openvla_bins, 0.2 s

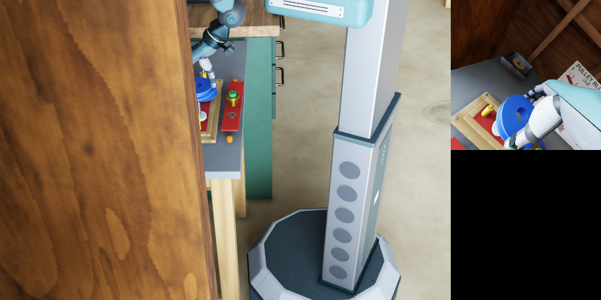R -85 -189 1593, 6 78 63, -100 4 5, 83, tips 15 -3 125, 24 95 126, 6 95 126. Base. Camera 1847, -6 -77 -63

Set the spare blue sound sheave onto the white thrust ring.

129 139 138 128 128 128 180 128 128 128 128 128 128 128 128 128 128 128 128
